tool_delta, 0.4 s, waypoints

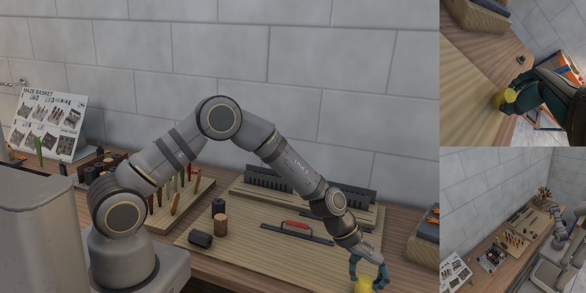R 344 601 660, 0 100 1, 90 0 -43, 35, tips 12 14 105, 18 62 105, 3 61 106. Base. Camera 657, 0 38 93, 100 -1 0

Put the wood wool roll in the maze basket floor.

R500500490500500500483t501513498i499492499m500496499 B500500500
